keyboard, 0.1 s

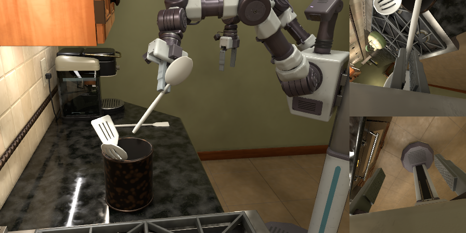R 258 296 1396, 0 100 0, 59 0 81, 104. L -25 239 757, -9 77 -63, 79 43 43, 9. Camera 567, 1 37 93, 100 -3 0

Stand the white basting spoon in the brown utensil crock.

L> d1 r1 s7 k1 e1 l1 x9
